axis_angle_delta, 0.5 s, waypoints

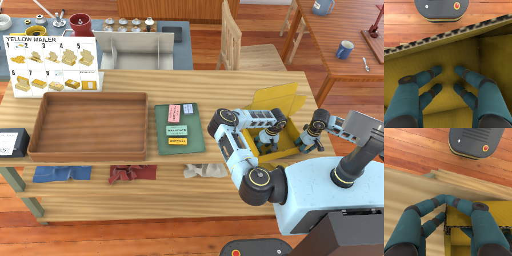R 426 -138 41, 0 -2 -100, -24 97 -2, 0, tips 19 -8 128, 19 1 126, -19 9 128, -19 -10 128. L 452 39 17, 0 1 -100, 3 100 1, 20, tips 19 18 131, 19 -18 130, -19 -18 130, -19 18 131. Base. Camera -372 525 1275, 60 -10 -79, -7 -99 7

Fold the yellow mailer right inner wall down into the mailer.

right position: 0.0 0.1 -0.7; rotation: 0.35 0.94 -0.03 0.4; gripper: 0.0; thumb: 0.0 -0.3 0.0; index: 0.0 0.5 0.1; middle: 0.0 -0.3 -0.2; ring: 0.0 0.3 -0.2
left position: 0.1 0.1 -0.4; rotation: -0.85 -0.42 -0.32 0.2; gripper: 2.1; thumb: 0.0 0.1 0.0; index: 0.0 -0.1 0.0; middle: 0.0 -0.1 0.0; ring: 0.0 0.1 0.0
base: 0.0 0.0 0.0
